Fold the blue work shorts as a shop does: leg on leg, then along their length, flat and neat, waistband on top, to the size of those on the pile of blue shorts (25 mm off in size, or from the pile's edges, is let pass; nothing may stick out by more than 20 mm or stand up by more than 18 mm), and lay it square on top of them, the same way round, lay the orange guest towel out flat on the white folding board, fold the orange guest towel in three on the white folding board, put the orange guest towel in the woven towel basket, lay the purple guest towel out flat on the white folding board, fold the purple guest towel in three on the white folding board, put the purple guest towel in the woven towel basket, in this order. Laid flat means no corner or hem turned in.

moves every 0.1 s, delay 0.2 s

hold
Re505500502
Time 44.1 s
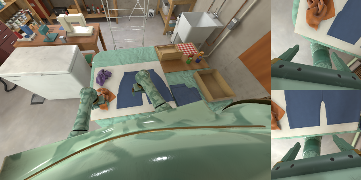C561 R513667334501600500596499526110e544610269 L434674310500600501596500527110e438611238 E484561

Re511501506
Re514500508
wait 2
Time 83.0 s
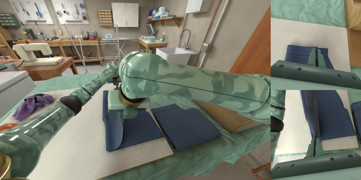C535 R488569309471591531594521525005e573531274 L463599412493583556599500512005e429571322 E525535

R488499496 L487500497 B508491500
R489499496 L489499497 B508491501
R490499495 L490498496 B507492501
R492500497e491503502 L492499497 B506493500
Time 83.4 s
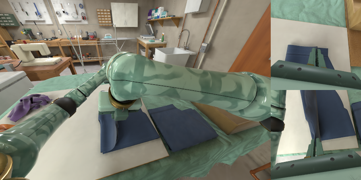C535 R482569307471591531594521525005e568529275 L457599411493583556599500512005e424572321 E525535

R493499497 L493500498 B505494500
R494499497 L494499498 B503496500
R496499498 L496499498 B502497500
hold
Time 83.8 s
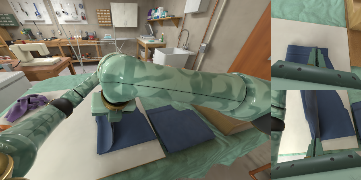C535 R479569306471591531594521525005e564530276 L454599410493583556599500512005e421573320 E525535

hold
hold
L499499500
hold
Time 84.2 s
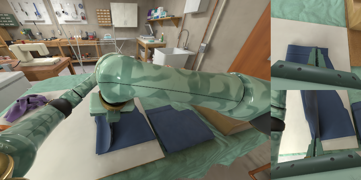C535 R478569306471591531594521525005e564529276 L453599410493583556599500512005e420573319 E525535

hold
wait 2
R503500500500500501500 L501500500500500501500
R507502501499500502500
R509503501498500502500 L502500500499500501500
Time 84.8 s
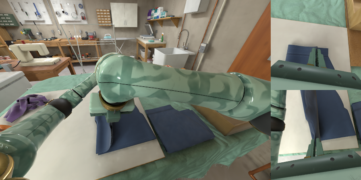C535 R478569306471591531594521526005e564529276 L453599410493583556599500512005e421573319 E525535

R510503502499500502500 L503500500499500502500
R511504502499500503500 L503501500500500502500
R513506502498500504500 L503501501500500503500
R514507503498500504500 L503502501499500503500
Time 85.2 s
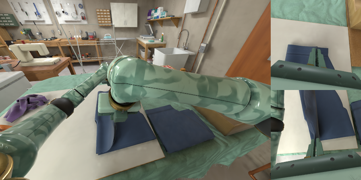C535 R482571307468590530594525525005e569532276 L454600410491583555599503512005e422572320 E525535

R516508504497500504500 L503502501499500503500
R518510504497500505500 L503502501499501504500
R519512504497500505500 L504502501499501504500
R520514504497499506500 L505503501499500505500
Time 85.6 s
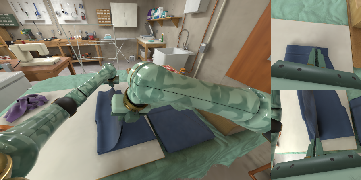C535 R489574309462589526592532524005e576539274 L456601411487584553599508512005e425572321 E525535

R520516505497499506500 L504504501498500505500
R520518505496500507500 L504505501498500505500
R520519504496500507500 L503505501498500505500
R519521504497499506500 L503505500498500506500
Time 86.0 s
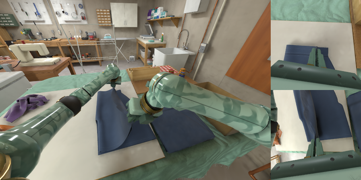C535 R498581311454586522588541523005e586549271 L457603411481584551598515511005e430572322 E525535

R518523504497499506500 L503505500499500506500
R517524504496499506500 L502504500499500505500
R515524503496499506500 L502504500498500505500
R513523502497499506500 L502505500498500505500
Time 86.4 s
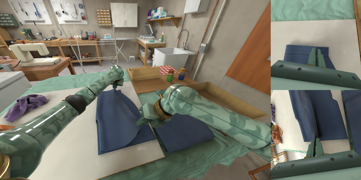C535 R506592313445582517583551522004e593561265 L459606412474583549597524511005e435571324 E525535

R511521502498499505500 L502505500499500504500
R509519501498499504500 L501504500499500504500
R507518501498499503500 L501504500499500504500
R506515500498500503500 L501504500499500503500
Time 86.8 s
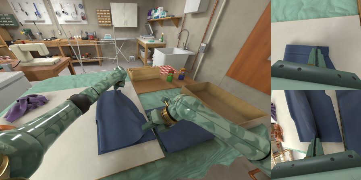C535 R512602315438578512578559521004e597570259 L460608412469583547595530511005e439570324 E525535

R505513500498500502500 L500503500499500503500
R503512500498499502500 L500502500
R503511500 L500502500500500502500
R502509499499500501500 L500502500499500502500
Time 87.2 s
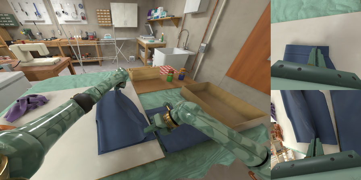C535 R514608315435576510576562520004e597576256 L460610412465582545593534510005e443570325 E525535

R502507499499500501500 L500501499
Re498507497 L500500499500500501500
hold
hold
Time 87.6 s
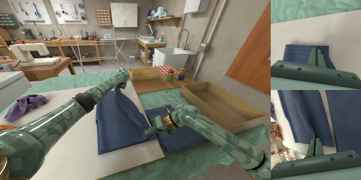C535 R515612315434575508574564519005e597578255 L460611412463582544593536510005e444569325 E525535

hold
R501500499500499500510 L500500500500500500510
R501500498500499500514 L501500500500500500514
R502499498 L502500499
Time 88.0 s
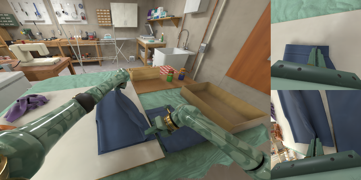C535 R515613315434575508574564519004e596580254 L460611412463582544592537510007e445570325 E525535

R502499498 L502500499
R503499499 L503499500501500499500
R504500500501500499500 L505499500
R506499501501500498500 L506499500500500498500
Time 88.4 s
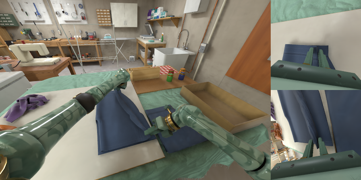C535 R516613314434575507574564520019e597580254 L461611412463582544592537510019e445569325 E525535

R508498501500500498500 L507498501500500498500
R508498501500501498500 L507498502501500498500
R508498502501501498500 L508498502501500498500
R508497502501500498500 L509497501501501498500
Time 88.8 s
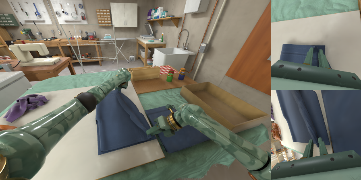C535 R519612315436576508576562520019e598579253 L464611413465582545593534510019e447569325 E525535

R509497502501500497503 L509497500501501498503
R508497502501500496500 L509496500501500496500
R508496503501499495505 L509495500501500495503
R508493503500499494500 L509494500501500495500
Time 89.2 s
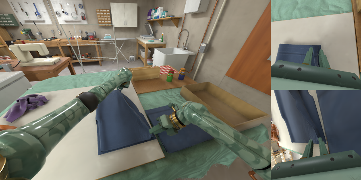C535 R523611316439579509578559520022e599577253 L468610413468583546595531510022e449568325 E525535

R508491502500500493503 L509492499502500494503
R507490502501500492500 L510490497502500493500
R507489502501499492503 L509489496502500494503
R506488503501499493500 L508489495501500494500
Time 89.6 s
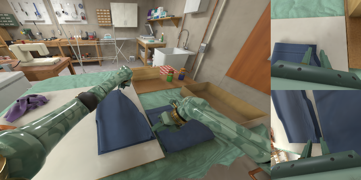C535 R527608317447584509583551521027e600572255 L472607413476584548597522511028e448568325 E525535

R506489503501499493500 L506490494501500494500
R505489502501499493500 L504489492500499494500
R504488503501500493505 L502489491499500495504
R504488504501500493500 L502489490499500496500
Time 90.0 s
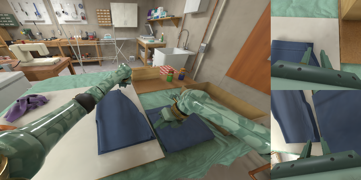C535 R529604319456589510588541523030e600565258 L475603411483585550599513511031e445570325 E525535

R503489505500500493500 L501489488499500496503e489501499
R502488505500499493500 L500489487499500496500
R501488506501499493505 L499489486499500496500
R501488506501500493500 L499489485499500495500
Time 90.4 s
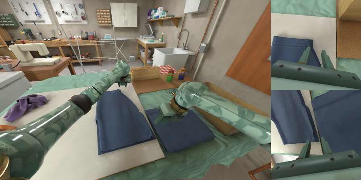C535 R531599321466593510592531524035e599558262 L476598406489587548599506511038e441571324 E525535

R501488505501500493500 L499489485499500496500
R500492503 L498493490499499498500
R500497501 L499497497499500499503
hold
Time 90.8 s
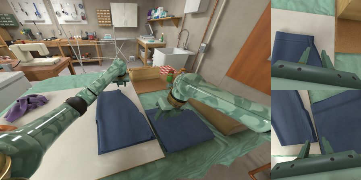C535 R532594323475596511594522524040e595551265 L476594400494588548599501511038e436573323 E525535

hold
hold
hold
B500499503
B501497511
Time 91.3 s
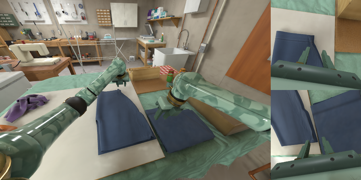C535 R532593324475596512595521525040e595550266 L475593400495588547599500511041e435573323 E525535

B502494524
B503491536
B504488547
B505485556
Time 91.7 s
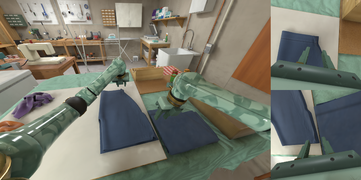C535 R532593324475596512595521525040e595550264 L475593400495588547599500511041e437573324 E525535

B506483564
B506482569
B507482573
B507481575
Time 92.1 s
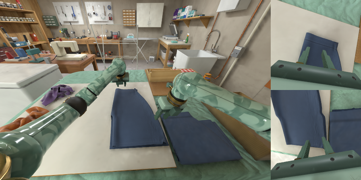C535 R532594324475596512595521525040e595550263 L475593400495588547599500511041e438573324 E525535

B507481575
B507482571
B506483566
B505485559
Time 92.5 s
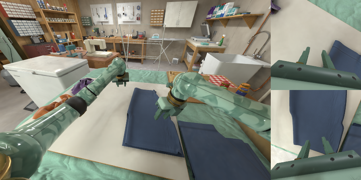C535 R532594324475596511595521525040e595550263 L475593400495588547599500511041e438573324 E525535

B505487551
B504489542
B502492530
B501496518
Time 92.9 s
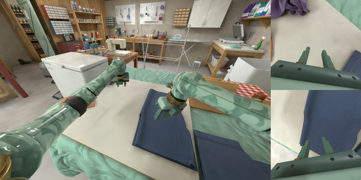C535 R532593324475596512595521525040e595550264 L476593400495588547599500511041e437573324 E525535

hold
hold
hold
hold
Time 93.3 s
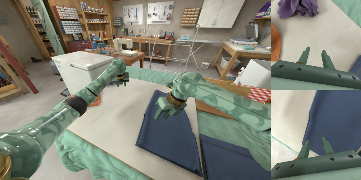C535 R532593324475596512595521525040e595550266 L476594400495588547599500511041e436573323 E525535

hold
hold
E487501
E461503
E428507
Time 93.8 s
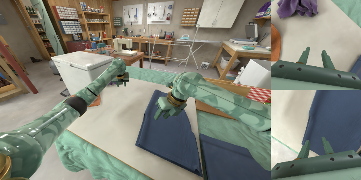C535 R531594324475596511595521525040e595550266 L475594400495588547599500511041e435573323 E525535

E403509
E396510
E410508
E441505
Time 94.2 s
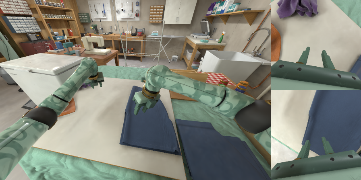C536 R507593329473596505585521547040e582550288 L433593388483588544593500536041e414573304 E511536

hold
hold
hold
hold
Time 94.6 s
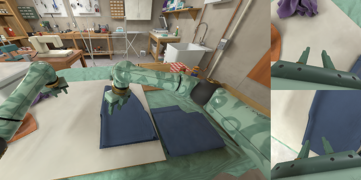C538 R475592326473596496566521572040e560549311 L387592359470588536578500563041e395572273 E492538

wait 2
R502499501500499500500 L503499499500502500500
R504499503500498499500 L506499499499504500500
R505500503501498499500 L507499499499505500500
R505500503501498499500 L507500498499505500500
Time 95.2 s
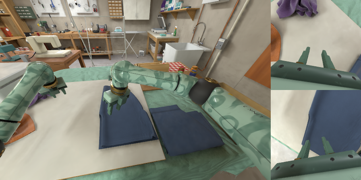C538 R475592326473596496565521573040e559549312 L387592359471588537578500563041e395572272 E492538

R505500504500498499500 L507500498498505500500
R505499504500498499503 L508500498498506500500
R506499504501497499500 L510500498499506500500
R507500505501497499500 L510499498499507500503
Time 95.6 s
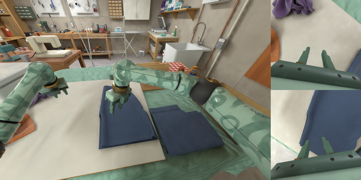C538 R477593328475597496563520575040e560549312 L390592358473589537582501557041e395572272 E492538

R507500506501497498500 L511499498498508500500
R508500506501496498500 L512500498498508500500
R509500506501496498500 L513500498497509500500
R509500507501496498504 L514500497497510501500
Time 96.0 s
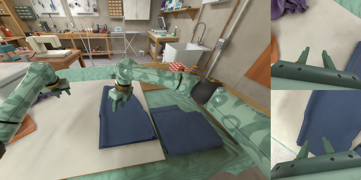C538 R480593330477597496560518578043e561549312 L394592358477590537588503547044e395573272 E492538

R510500508501495498500 L515500497497511500500
R510501508501495498500 L516500497497512500503
R510501508501494497500 L517499497497512500500
R511501508502494497503 L518500496497513500500
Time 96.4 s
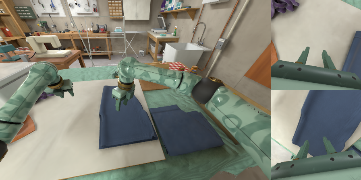C538 R483593333480598495556515582047e562549312 L399593357481591537593505535044e395573272 E492538

R511501509502494497500 L518501496497514500500
R512501509502494497503 L519501495496515500504
R512502509502493497500 L520501495496516500500
R512502509502493497500 L521501495496516500500
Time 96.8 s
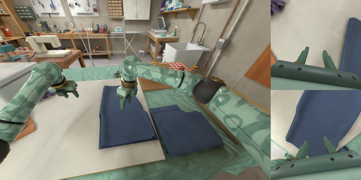C538 R489594338485599496548511587050e563548312 L408593355489593535599507513047e397574273 E492538

R511502509501493496500 L521501495496516501500
R511502509501493496504 L521501495496517500504
R511503508502492497500 L521501495495517500500
R511503508502492496503 L522502494495517500500
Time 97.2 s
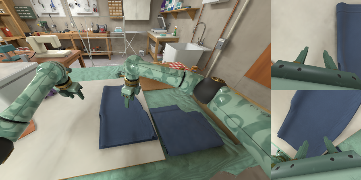C538 R494595342490599497539507592053e564548312 L417594353497595531599508488051e398574274 E492538

R510503507502493496500 L522502494496518500500
R509503506502492497500 L520502494496518500503
R508503506502492497500 L519502494496517500500
R508503506502493497500 L520502494495517500500
